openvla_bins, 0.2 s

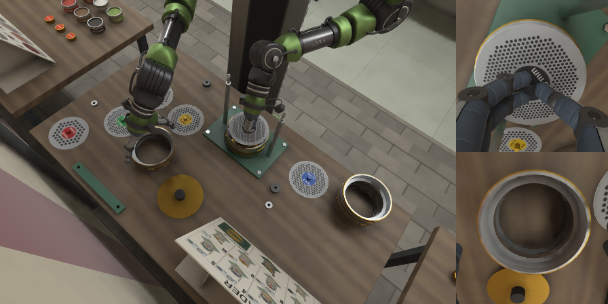R -238 -31 865, -6 46 89, 65 -66 38, 126, tips 0 -85 139, 12 84 141, -12 84 141. L 66 -83 895, -6 46 89, -28 84 -46, 4, tips 0 12 145, 12 -9 147, -12 -9 146. Base. Camera 851, 6 -46 -89

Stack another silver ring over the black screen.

128 131 134 127 129 128 255 128 128 128 128 128 128 128 128 128 127 130 132 129 130 127 0 128 128 128 128 128 128 128 128 128 128 128 128
